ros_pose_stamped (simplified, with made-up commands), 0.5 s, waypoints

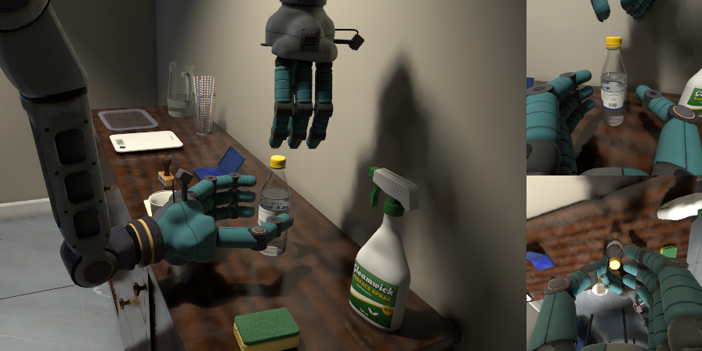R 903 -262 275, 0 1 -100, -87 -50 0, 39, tips 0 -35 232, 37 33 234, 0 33 235, -37 33 234. L 861 -225 109, 83 -56 1, -56 -83 0, 96, tips 0 64 232, 37 -60 235, 0 -60 235, -37 -60 235. Camera 42 -506 548, 87 30 -39, 35 -94 6
right_pose: {position: {x: 0.9030, y: -0.2624, z: 0.2751}, orientation: {x: -0.866, y: 0.500, z: 0.001, w: 0.003}}
right_gripper: {position: 0.0390}
right_thumb: {thumb_x: 0.0000, thumb_y: -0.0346, thumb_z: 0.2317}
right_index: {index_x: 0.0368, index_y: 0.0328, index_z: 0.2344}
right_middle: {middle_x: 0.0000, middle_y: 0.0327, middle_z: 0.2345}
right_ring: {ring_x: -0.0368, ring_y: 0.0329, ring_z: 0.2343}
left_pose: {position: {x: 0.8605, y: -0.2253, z: 0.1088}, orientation: {x: 0.673, y: -0.206, z: 0.679, w: 0.208}}
left_gripper: {position: 0.0956}
left_thumb: {thumb_x: 0.0000, thumb_y: 0.0640, thumb_z: 0.2320}
left_index: {index_x: 0.0368, index_y: -0.0600, index_z: 0.2347}
left_middle: {middle_x: 0.0000, middle_y: -0.0600, middle_z: 0.2347}
left_ring: {ring_x: -0.0368, ring_y: -0.0600, ring_z: 0.2347}

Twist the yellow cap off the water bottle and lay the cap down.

right_pose: {position: {x: 0.8999, y: -0.2592, z: 0.2451}, orientation: {x: -0.866, y: 0.500, z: 0.001, w: 0.003}}
right_gripper: {position: 0.0397}
right_thumb: {thumb_x: 0.0000, thumb_y: -0.0351, thumb_z: 0.2318}
right_index: {index_x: 0.0369, index_y: 0.0331, index_z: 0.2347}
right_middle: {middle_x: 0.0000, middle_y: 0.0331, middle_z: 0.2347}
right_ring: {ring_x: -0.0369, ring_y: 0.0336, ring_z: 0.2346}
left_pose: {position: {x: 0.8815, y: -0.2410, z: 0.1048}, orientation: {x: 0.677, y: -0.205, z: 0.676, w: 0.206}}
left_gripper: {position: 0.0786}
left_thumb: {thumb_x: 0.0000, thumb_y: 0.0550, thumb_z: 0.2321}
left_index: {index_x: 0.0369, index_y: -0.0507, index_z: 0.2348}
left_middle: {middle_x: 0.0000, middle_y: -0.0507, middle_z: 0.2348}
left_ring: {ring_x: -0.0369, ring_y: -0.0507, ring_z: 0.2348}
